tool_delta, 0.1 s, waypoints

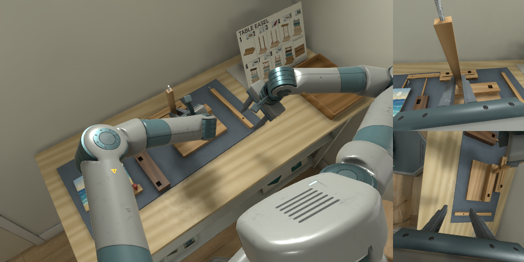R 195 836 632, -18 96 22, -58 -28 77, 68. L -89 863 676, -43 60 68, 79 -11 60, 19. Base. Camera 1061, -1 82 57, 100 1 0

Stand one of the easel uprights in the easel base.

R501500500501500501500 L503504503502496503481
